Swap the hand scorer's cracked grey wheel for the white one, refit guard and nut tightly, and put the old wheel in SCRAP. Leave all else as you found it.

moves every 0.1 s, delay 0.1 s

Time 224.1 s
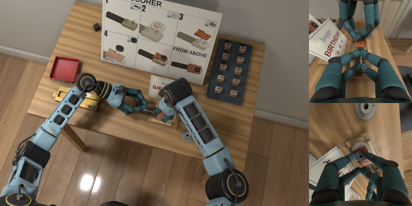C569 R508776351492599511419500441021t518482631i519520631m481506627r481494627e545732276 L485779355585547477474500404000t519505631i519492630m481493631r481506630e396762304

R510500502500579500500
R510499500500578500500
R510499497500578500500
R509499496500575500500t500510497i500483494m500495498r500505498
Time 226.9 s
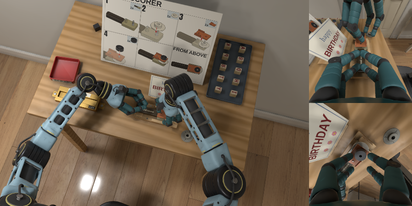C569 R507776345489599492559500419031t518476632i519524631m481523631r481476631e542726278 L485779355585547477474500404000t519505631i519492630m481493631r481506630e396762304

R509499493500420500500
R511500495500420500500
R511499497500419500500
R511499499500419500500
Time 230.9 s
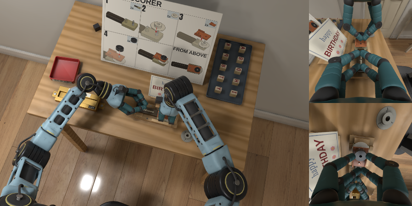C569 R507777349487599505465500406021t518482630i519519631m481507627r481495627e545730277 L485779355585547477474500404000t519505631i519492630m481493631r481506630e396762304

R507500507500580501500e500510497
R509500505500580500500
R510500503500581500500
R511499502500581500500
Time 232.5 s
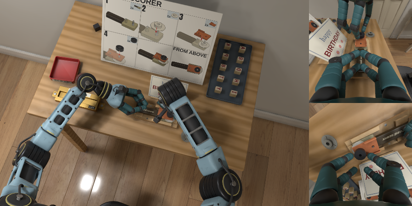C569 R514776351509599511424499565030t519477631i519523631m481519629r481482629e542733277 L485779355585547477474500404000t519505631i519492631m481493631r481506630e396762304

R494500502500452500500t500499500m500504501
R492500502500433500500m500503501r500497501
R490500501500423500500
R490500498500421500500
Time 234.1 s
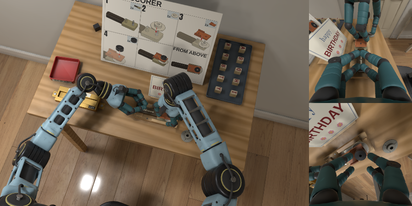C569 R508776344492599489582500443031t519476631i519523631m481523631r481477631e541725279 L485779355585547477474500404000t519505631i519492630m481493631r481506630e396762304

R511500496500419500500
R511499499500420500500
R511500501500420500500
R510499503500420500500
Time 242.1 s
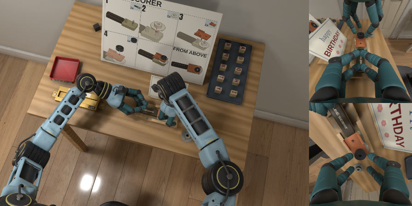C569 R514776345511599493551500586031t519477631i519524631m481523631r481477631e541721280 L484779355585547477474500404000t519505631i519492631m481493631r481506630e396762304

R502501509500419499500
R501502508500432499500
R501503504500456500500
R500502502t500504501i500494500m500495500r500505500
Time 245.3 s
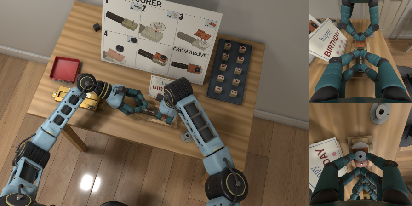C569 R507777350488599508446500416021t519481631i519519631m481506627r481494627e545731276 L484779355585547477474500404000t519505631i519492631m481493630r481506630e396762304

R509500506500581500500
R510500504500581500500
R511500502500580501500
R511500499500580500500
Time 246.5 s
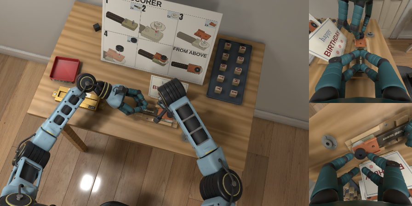C569 R514776351509599511424499566032t519476631i519524631m481514628r481486628e542733277 L484779355585547477474500404000t519505631i519492631m481493630r481506630e396762304

Rm500508503r500492503
R500499499500496500500m500505502
R497499500500477500500m500503501r500497501
R495499502500454500500m500502500r500498500
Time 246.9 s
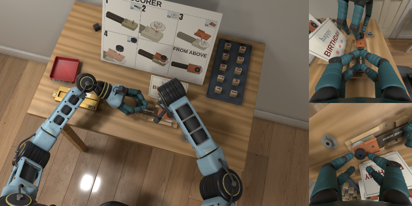C569 R513776351508599511421500561032t519476631i519524631m481522631r481478631e542733277 L484779355585547477474500404000t519505631i519492631m481493630r481506630e396762304

R492500502500436500500
R490500501500427500500m500501500
R490500499500425500500
R490499497500424500500
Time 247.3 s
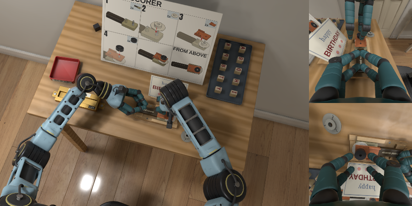C569 R510776352499599514400500493032t519476631i519524631m481523631r481477631e545732276 L484779355585547477474500404000t519505631i519492631m481493630r481506630e396762304

R491499495500424500500
R492499494500423500500
R493500492500423500500e496497502
R495499491501423500500
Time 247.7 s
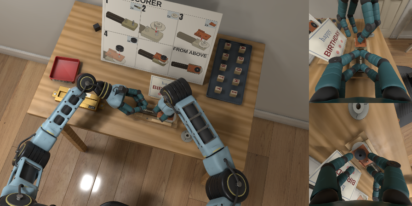C569 R507776350489599508438500421032t519476631i519524631m481523631r481477631e545730276 L484779355585547477474500404000t519505631i519492631m481493630r481506630e396762304

R497500489501424500500
R498499489500424501500
R501500488500424500500
R503499489500423500500
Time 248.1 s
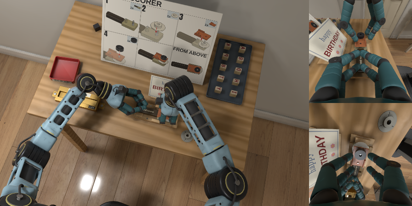C569 R507776347486599498517500401032t519476631i519524631m481523631r481477631e544728277 L484779355585547477474500404000t519505631i519492631m481493630r481506630e396762304

R505499490500423500500
R507499491500423500500
R508499493500424500500
R509499495500424500500
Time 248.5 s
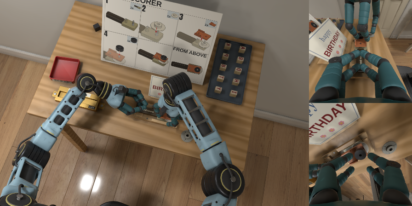C569 R508776344493599489584500447032t519476631i519524631m481523631r481477631e541725279 L484779355585547477474500404000t519505631i519492631m481493630r481506630e396762304

R510500497500424500500
R510500499500423500500
R510501501500423500500
R510502502500427500500
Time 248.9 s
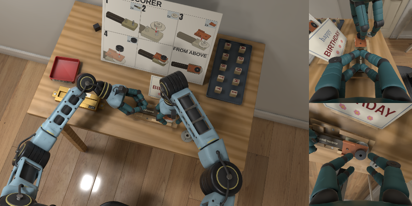C569 R512776343504599487596500527032t519476631i519524631m481523631r481477631e540722280 L484779355585547477474500404000t519505631i519492631m481493630r481506630e396762304

R507503502500447500500
R505503501500469500500t500505500i500494500m500495500r500504500
R502502500
Rt500505500i500494499m500495500r500504500
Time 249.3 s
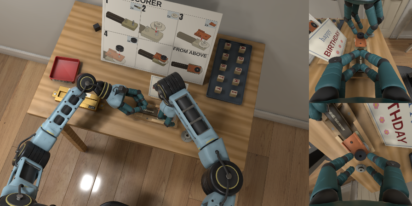C569 R514777344509599490574500567025t519479631i519521632m481520631r481479631e540722280 L484779355585547477474500404000t519505631i519492631m481493630r481506630e396762304

Rt499500500i500499499m500495500r500504500
Rt500499500m500496500r500504500
Ri500499500r500504500
Rt500506498i500492498m500494498r500505498
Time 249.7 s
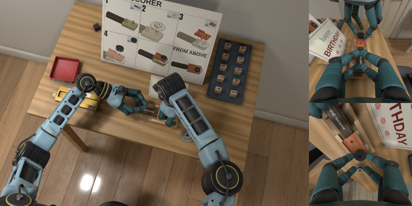C569 R514777344509599490573500568026t519478631i519520631m481516631r481484631e540722280 L484779355585547477474500404000t519505631i519492631m481493630r481506630e396762304

Rt500511496i500484495m500488495r500512495
R499500498500504500500t500515495i500479492m500483492r500516493
R497500497500523500500t500513496m500487494
R495499496500544500500t500513496
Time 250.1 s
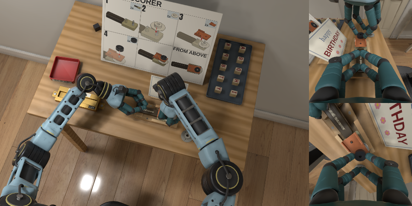C569 R514777344509599489577500564021t518481630i519519631m481505627r481493627e540722280 L484779355585547477474500404000t519505631i519492631m481493630r481506630e396762304

R492499496500561500500i500479492r500507497e495509500
R491499496500569500500e498510499
R490500498500572500500
R490500500500573500500
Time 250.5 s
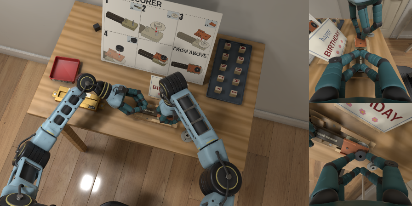C569 R511777343500599486600500500021t518481630i519519631m481505627r481493627e540724280 L484779355585547477474500404000t519505631i519492631m481493630r481506630e396762304

R491500502500574500500
R491499504500574501500
R493499506500574501500
R494499507500573501500 Lt500499499
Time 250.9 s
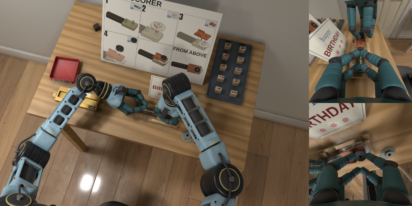C569 R508777345490599491569500428021t518481630i519519631m481505627r481493627e542727279 L484779355585547477474500404000t519505631i519492631m481493630r481506630e396762304

R496499508500573500500
R497500509500573500500
R500499509500574500500 Lt500498499
R502499509500574501500
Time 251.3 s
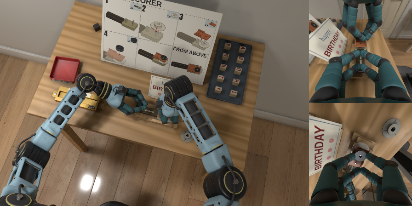C569 R506777348486599501496500400021t518481630i519519631m481505627r481493627e544729277 L484779355585547477474500404000t519506630i519492631m481493630r481506630e396762304

R504499508500574501500e503510496
R505499508500573500500
R507500506500573500500
R508500505500573500500
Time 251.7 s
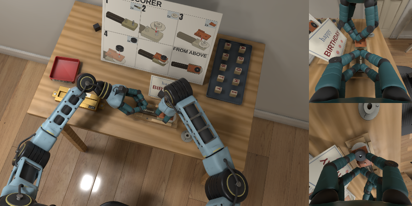C569 R508777351491599510426500433021t518481631i519519631m481505627r481493627e545732276 L484779355585547477474500404000t519506630i519492631m481493630r481506630e396762304

R509500503500574500500
R509499502500570500500
R507499500500551500500
R504500500501530500500
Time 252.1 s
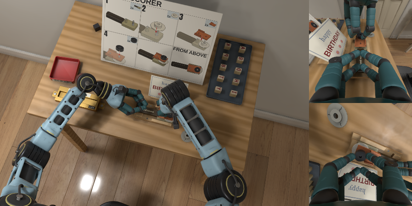C569 R511777352500599514400500501021t518481631i519519631m481505627r481493627e544733276 L484779355585547477474500404000t519506630i519492631m481493630r481506630e396762304

L500502499
hold
hold
Lt500497499
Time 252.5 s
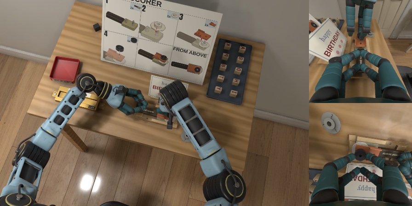C569 R511777352501599514401500512021t518481631i519519631m481505627r481493627e544733276 L484779355585547477474500404000t519505630i519492631m481493630r481506630e396762304

hold
Ri499479491
hold
R501500499
Ri499479491 Lt500498499
Ri499479491
Ri499479491
Ri498479491
Ri498479491
Ri498479491
Rt501506498i499489496m500496498r500503498
Rt500499500i500499500m500499500r500499500 L500503499
Rt500498500i500502500m500502500r500498500
Rt500496500i500504500m500504500r500496500
R501500500m500504500r500497500
Rt500499500
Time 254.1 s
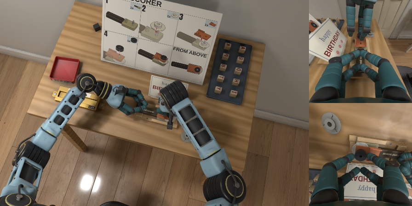C569 R511777352502599514401500512027t518479631i519522631m481507627r481491627e544733276 L484779355585547477474500404000t519505630i519492631m481493630r481506630e396762304

Rt500501500i500499500m500506501r500495501
Rm500509502r500492502
Rt501510501i500489500m500503504r500497504
R500500499t501510500m500502503r500499503
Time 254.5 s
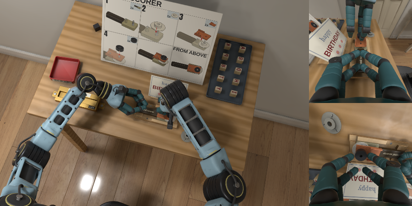C569 R512777352502599514401500512028t518478631i519522631m481515628r481485629e544733276 L484779355585547477473500404000t519505630i519492631m481493630r481506630e396762304

Rt501502500i500500499
Rt500499499m500497501r500504501
Rt500516494i500476491m500483493r500517493
Rt500528486i500459478m500467479r500533479
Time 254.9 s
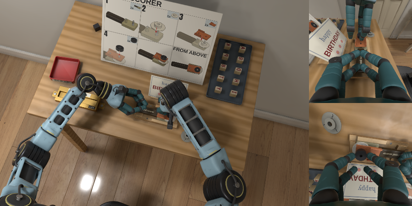C569 R512777352502599514401500512025t518481632i519522631m481514631r481486631e544733276 L484779355585547477473500404000t519505630i519492631m481493630r481506630e396762304

Rt500536478i500450463m500460465r500540465
Rm500467471r500533471
hold
Rt501534479
R500500500500502500500m500467472
R500500499500505500500
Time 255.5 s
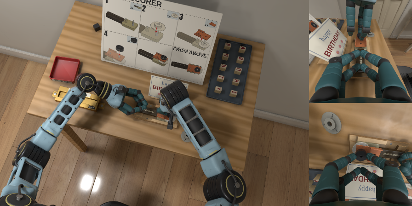C569 R512777352501599514401500512020t518484631i519520631m481504627r481495627e544733276 L484779355585547477473500404000t519505630i519492631m481493630r481506630e396762304

R501500499500508500500
R501500499500510500500
R501500499499512500500
R501500498499512500500
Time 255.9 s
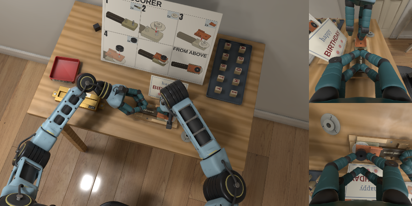C569 R512777352502599514402499519020t518484630i519520631m481504627r481495627e544733276 L485779355585547477473500404000t519505630i519492631m481493630r481506630e396762304

R501499498500510500500
hold
hold
hold
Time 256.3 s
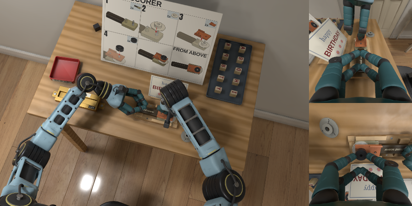C569 R512777352503599514404499528019t518484630i519519631m481504627r481495627e544733276 L485779355585547477473500404000t519505630i519492631m481493630r481506630e396762304

R499500498
hold
R499500498499502500500
R500500498499506500500
R500499497499510500500
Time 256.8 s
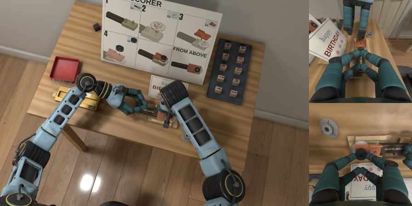C569 R513777352504599513405499530019t518484630i519519631m481504627r481495627e543733276 L485779355585547477473500404000t519505630i519492631m481493630r481506630e396762304

R500499497500510499500
hold
hold
R499500498
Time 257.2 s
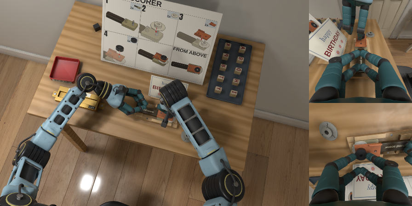C569 R513777352505599513407500537019t517484630i519519631m481504627r481495627e543733276 L485779355585547477473500404000t519505630i519492631m481493630r481506630e396762304

Lm500503499
hold
R500499499500500500500 Lr500498499
hold
hold
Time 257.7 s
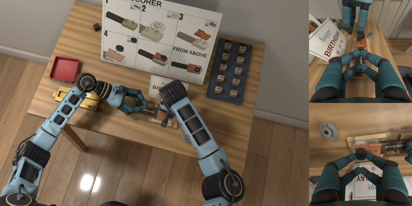C569 R513777352505599513407500537019t517484630i519519631m481504627r481495627e543733276 L485779355585547477474500404000t519505630i519492631m481493630r481506630e396762304

hold
R500499499500500500500
hold
Rm500468472r500532472
Rm500469472r500531472
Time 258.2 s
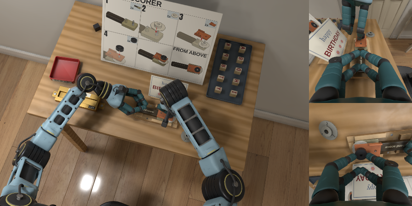C569 R513777352505599514407500536019t518484630i519519631m481504627r481495627e543733276 L485779355585547477474500404000t519505630i519492631m481493630r481506630e396762304

R500499499500500500500t501533480i500451463
Rm500470472r500530472
Rm500471472r500529472
hold
Rt501528485i500458473m500477480r500523480
Rt500511496i500482493m500494495r500506495
Rt500499500i500501500m500507501r500493501
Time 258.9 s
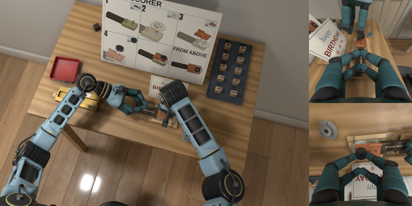C569 R513777352505599514406499535019t518484630i519519631m481505625r481495625e543733276 L485779355585547477474500404000t519505630i519492631m481493630r481506630e396762304

Rt500497500i500503500m500510502r500491502
R500500499t500496500i500504500m500511502r500490502 Lm500503499
Rt501495500i500504500m500514504r500487504
Rt501495500m500512504r500488504
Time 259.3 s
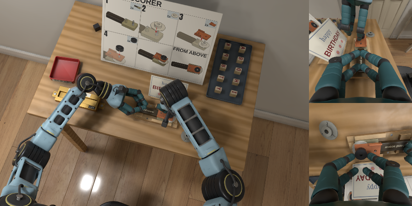C569 R513777352505599514407500536028t518479631i519524631m481516627r481484627e543733276 L485779355585547477474500404000t519505630i519492631m481493630r481506630e396762304

Rt501498500i500500499
Rm500505502r500495502
hold
Ri500499500m500501501
Rm500500501
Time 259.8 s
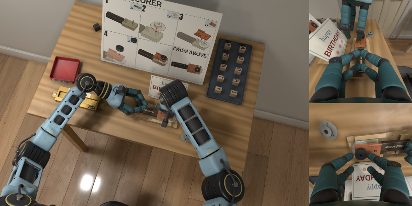C569 R513777352505599514407500536030t519477631i519523631m481525631r481476631e543733276 L485779355585547477474500404000t519505630i519492631m481493630r481506630e396762304

hold
Rm500499500r500501500
hold
R500496499500501500500m500499500 Lt500499499
R499490498500502500500m500499500
R501483495m500499500
R506478491500502500500
R509478489500497500500t500488500i500512500m500511500r500489500
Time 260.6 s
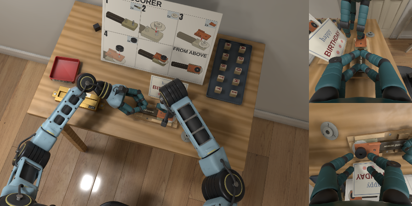C569 R513774351505599514407500537030t519477631i519523631m481524631r481476631e544732276 L485779355585547477474500404000t519506630i519492630m481493630r481506630e396762304

R509482489501489500500t500480500i500520500m500519500r500481500 Lt500498499
R506488491502476500500m500518500
R503492492504463500500t500490500r500489500
R502493491505453499500
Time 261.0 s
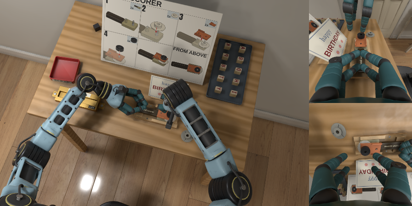C569 R515769348503599516403499524065t519459631i519540631m481540631r481460631e550731274 L485779355585547477474500404000t519506630i519492630m481493630r481506630e396762304

R502493490507447499500
R502493488509444497500 Lt500498500r500499499
R503493486511443497500
R504493483513443495500
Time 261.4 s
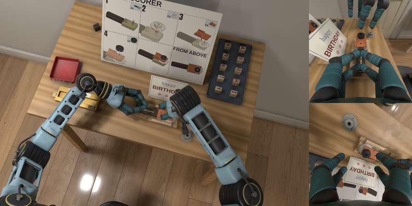C569 R516767346494597523405502468069t519457631i519543631m481543631r481458631e558732268 L485779355585547477474500404000t519506630i519492630m481493630r481506630e396762304

R505493481514443494500 Lt500497499
R507494480516444493500
R508494479517445492500
R510495478518445491500 Lt500498499
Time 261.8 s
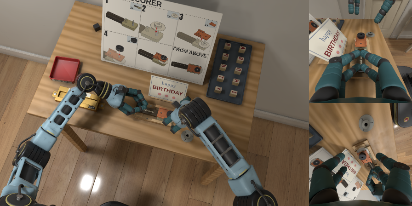C569 R517764340483594531442517420069t519457631i519543631m481543631r481458631e568733259 L485779355585547477474500404000t519505631i519492631m481493630r481507630e396762304

R512496477520446489500
R513496477521447488500 Lr500498499
R515497477523448487500
R516497477524448486500 L500500498
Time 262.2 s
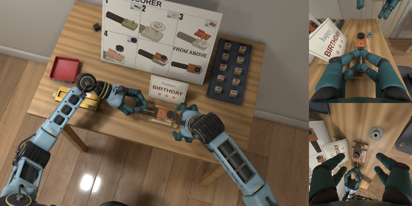C569 R520763333474588539498540408069t519457631i519543631m481543631r481458631e576733248 L485779355585547477474500404000t519505630i519492631m481493630r481507629e396762304

R517499477525449485500 L500493497
R518499479527450485500 L500487495500498501500t500500499i500501499m500501500r500499500
R520499479528451484500 L501482490500494501500t500509501i500493500m500493501r500508501
R520499480530453483500 L502483482499486503500t500520501i500482501m500482501r500518502
